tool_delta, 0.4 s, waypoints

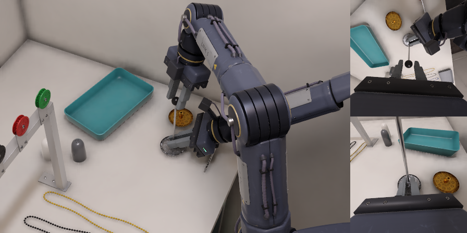R 44 1112 900, -80 57 17, 21 0 98, 10. L 43 953 900, -21 97 -14, 55 0 -83, 30. Camera 1137, 3 75 66, 100 -4 0

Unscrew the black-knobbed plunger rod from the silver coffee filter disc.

R499500501500501501490 L500500500525500593500
